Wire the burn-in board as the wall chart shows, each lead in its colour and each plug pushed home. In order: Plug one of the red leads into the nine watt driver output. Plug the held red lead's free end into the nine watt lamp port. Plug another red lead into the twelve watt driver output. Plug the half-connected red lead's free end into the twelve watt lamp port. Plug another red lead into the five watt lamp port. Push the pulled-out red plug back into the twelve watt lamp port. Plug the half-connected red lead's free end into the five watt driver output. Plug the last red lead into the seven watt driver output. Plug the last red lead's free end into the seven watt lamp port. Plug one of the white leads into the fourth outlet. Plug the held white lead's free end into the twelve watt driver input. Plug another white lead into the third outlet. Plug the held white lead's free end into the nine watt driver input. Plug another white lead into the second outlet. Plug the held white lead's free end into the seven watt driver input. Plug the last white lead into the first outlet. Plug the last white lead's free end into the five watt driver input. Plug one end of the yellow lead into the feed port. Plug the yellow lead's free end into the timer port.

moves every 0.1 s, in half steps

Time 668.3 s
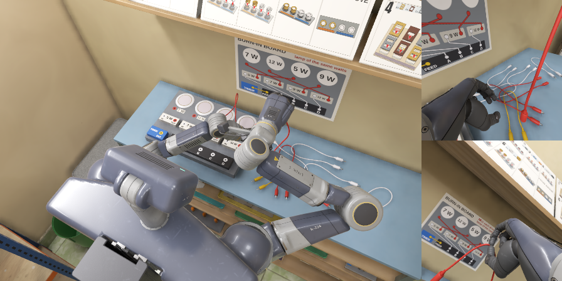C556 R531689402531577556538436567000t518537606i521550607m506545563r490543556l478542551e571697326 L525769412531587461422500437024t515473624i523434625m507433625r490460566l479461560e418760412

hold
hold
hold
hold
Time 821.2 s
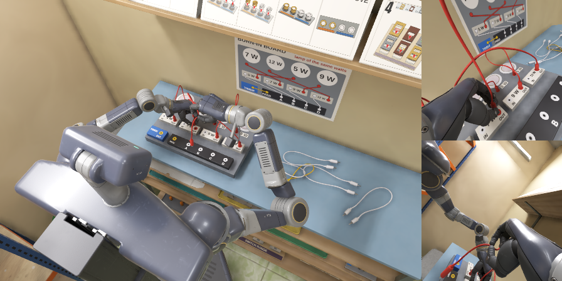C556 R467717422442574533435433537000t518538607i519551608m507545563r490543556l478542551e537746344 L456772457526595481422509438005t515464624i524444625m506443625r490457556l478458551e349746428

L499508498
L499502498
hold
hold
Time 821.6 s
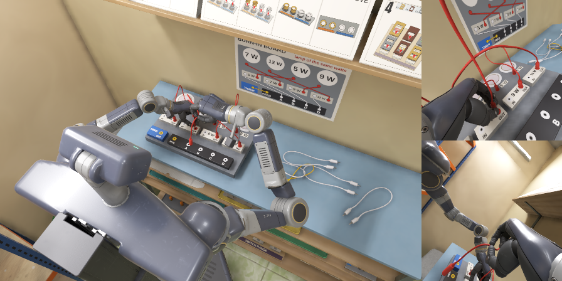C556 R467717422442574533435433537000t518538607i519551608m507545563r490543556l478542551e537746344 L456774457526595481422509438005t515464624i524444625m506443625r490457556l478458551e349746427

hold
hold
R501498497 L501498497
L502498496
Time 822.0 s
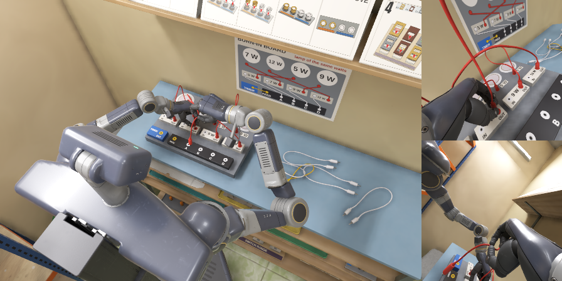C556 R467717422442574533435433537000t518538607i519551608m507545563r490543556l478542551e537746344 L456774457526595481422509438005t515464624i524444625m506443625r490457556l478458551e349746427

hold
hold
hold
L496504498495500491500
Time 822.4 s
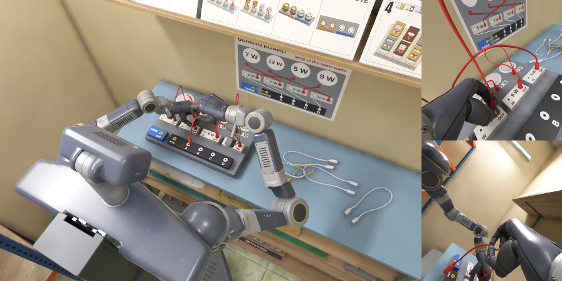C556 R467717422442574533435433537000t518538607i519551608m507545563r490543556l478542551e537746344 L456774457526595481422509438005t515464624i524444625m506443625r490457556l478458551e350746427

L495510499490500483500
L496510500491500485500
L497510499493500488500
L499512498
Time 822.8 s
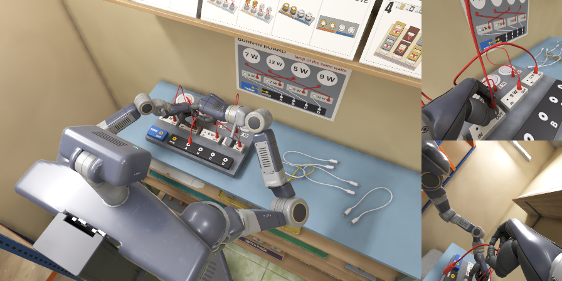C556 R467717422442574533435433537000t518538607i519551608m507545563r490543556l478542551e537746344 L456776457537589474423513437005t515464624i524444625m506443625r490457556l478458551e348752422

L499512498
L501508497
hold
hold
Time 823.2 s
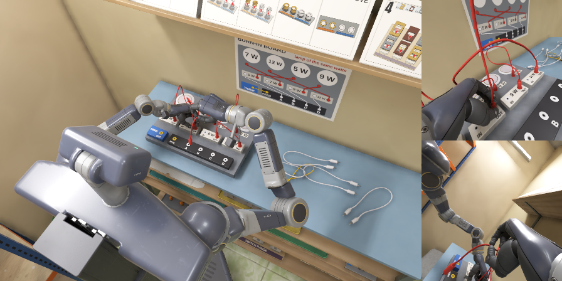C556 R467717422442574533435433537000t518538607i519551608m507545563r490543556l478542551e537746344 L456777457537589475423514437005t516464624i524444625m506444625r490457556l478458551e348753421

L500504496t501485495i499507498m499507497
L500508496t501480493i498509497m499510496
L500510496t501480492m499510495
L500512496i498510496m500511495
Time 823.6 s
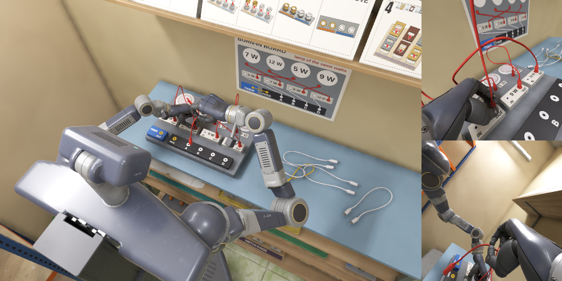C556 R467717422442574533435433537000t518538607i519551608m507545563r490543556l478542551e537746344 L456778457537589475424514437003t516462624i524444625m506443625r490457556l478458551e348754421

L500514496
L500516496
L501516495
L501516495
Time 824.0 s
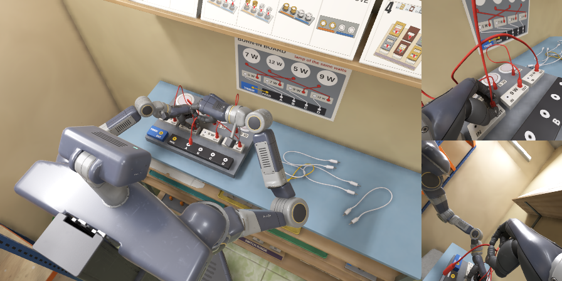C556 R467717422442574533435433537000t518538607i519551608m507545563r490543556l478542551e537746344 L456779457537589475424514437003t517462623i525444625m507443625r490457556l478458551e348755420

L501514495
hold
L501510495
L501506495
L501502495
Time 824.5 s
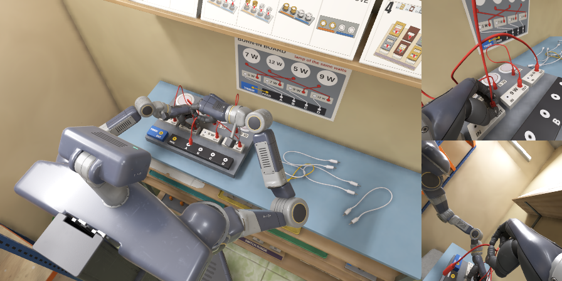C556 R467717422442574533435433537000t518538607i519551608m507545563r490543556l478542551e537746344 L456779457537589475424514437003t517462623i525444625m507443625r490457556l478458551e348755420

L501496495
R500498496
L501496495
hold
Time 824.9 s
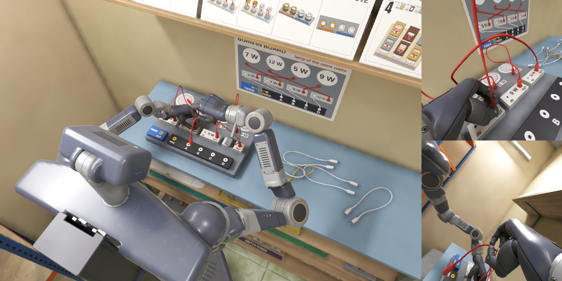C556 R467717422442574533435433537000t518538607i519551608m507545563r490543556l478542551e537746344 L456779457536590475423513437003t516462624i525444625m507443626r490457556l478458551e348754420

hold
Lt500486495i498507497m499509496
Lt500495499i499502499m500503499
Lt500501500i500499500m500499500
Lt500502500i500498500m500498500
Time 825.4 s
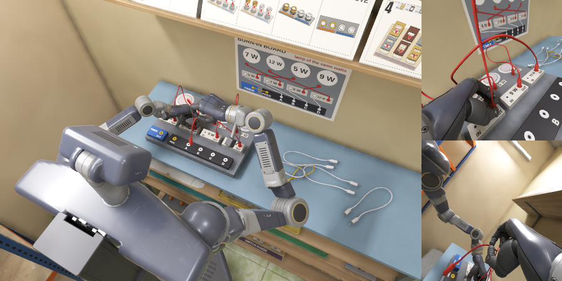C556 R467717422442574533435433537000t518538607i519551608m507545563r490543556l478542551e537746344 L456779457536590475423513437005t516463624i524444625m507442626r490457556l478458551e348754420

Lt500503500i500497500m500497500
Lt500503500i500496500m500496500
Lt500508500i500491500m500491499r500502504l501502502
Lr500501504l501502505
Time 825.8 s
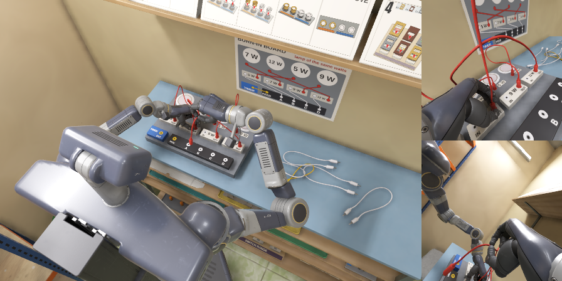C556 R467717422442574533435433537000t518538607i519551608m507545563r490543556l478542551e537746344 L456779456537589474423513437016t516468624i525438625m507436626r490458557l478459552e348754420

Li499495500m500496500r500502507l501502505
Ll500501502
L498498501r500499503l500500502
L497498502r500500502l500500502e499492505
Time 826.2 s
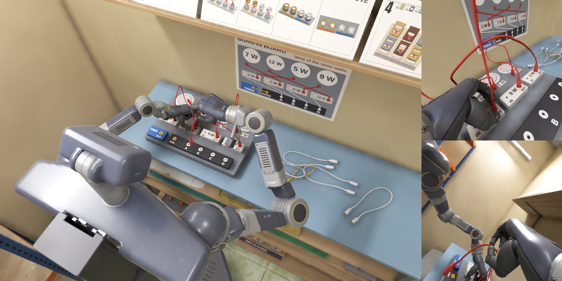C556 R467717422442574533435433537000t518538607i519551608m507545563r490543556l478542551e537746344 L456779457537589474423513437025t516473624i524433625m507432626r490459563l478461556e348754420

L494496506t499501500r500500502
L484488516l500500502
L474480523r500500501
R497500499 L469480500r500500501
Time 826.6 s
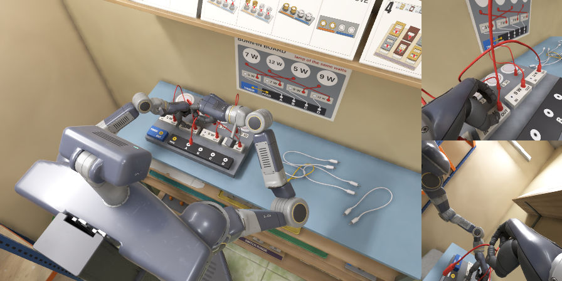C556 R467717422442574533435433537000t518538607i519551608m507545563r490543556l478542551e537746344 L453776460536590474423513437026t515474624i524433625m507432626r490459565l478461559e346752421

R494502501 L468486470l501500501
R487504506 L457492444498498501500e461508458
R478508513e496498512 L441492433497496499500e448510440
R464514522e492498521 L420484445496490500500
